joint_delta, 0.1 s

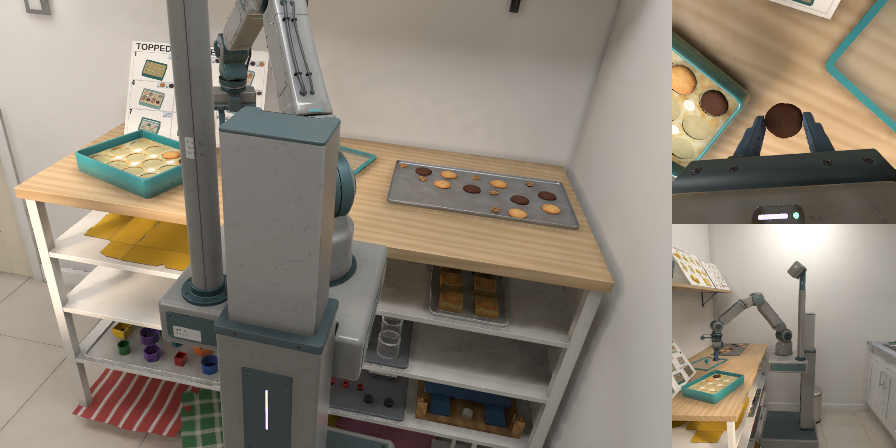R joints -34 34 4 92 -4 50 12, 510 339 114, 6 3 -100, 47 -88 0, 48. Torso joints 532. Base. Camera -745 -189 630, 85 16 -50, 22 -97 6

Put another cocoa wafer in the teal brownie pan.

R441557499396495548560496 B500500500
